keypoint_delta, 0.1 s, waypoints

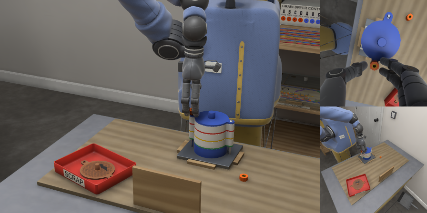R 102 702 1560, 0 100 -1, -22 -1 -98, 31, tips 0 -28 176, 15 26 178, -15 26 178. Base. Camera 874, 0 41 91, 100 1 0

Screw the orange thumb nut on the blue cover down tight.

R501500500497501493499501508t500504500i500494500m500495500 B500500500
